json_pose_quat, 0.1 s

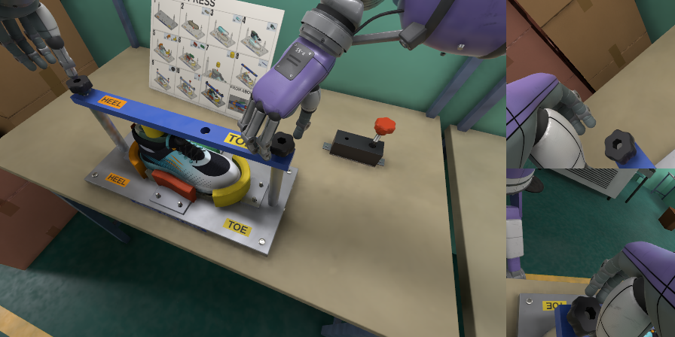R 407 -45 223, 0 0 -100, -57 82 0, 52, tips 15 13 124, 21 80 126, 4 81 125, -12 80 122. L 543 338 272, 2 4 -100, -51 -86 -4, 51, tips 15 -14 124, 21 -80 125, 4 -80 125, -12 -81 122. Base. Head 0 54. Camera 163 0 493, 58 0 -81, 0 -100 0
{"right": {"position": [0.407, -0.045, 0.223], "rotation": [0.002, -0.301, 0.954, 0.001], "gripper": 0.052, "thumb": [0.015, 0.013, 0.124], "index": [0.021, 0.080, 0.126], "middle": [0.004, 0.081, 0.125], "ring": [-0.012, 0.080, 0.122]}, "left": {"position": [0.543, 0.338, 0.272], "rotation": [0.021, -0.963, 0.267, -0.005], "gripper": 0.051, "thumb": [0.015, -0.014, 0.124], "index": [0.021, -0.080, 0.125], "middle": [0.004, -0.080, 0.125], "ring": [-0.012, -0.081, 0.122]}, "base": [0.000, 0.000, 0.000], "head": [0.000, 0.950]}

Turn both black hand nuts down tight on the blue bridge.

{"right": {"position": [0.407, -0.044, 0.223]}, "left": {"position": [0.559, 0.341, 0.254], "rotation": [0.003, -0.981, 0.195, 0.000], "thumb": [0.015, -0.013, 0.124]}}
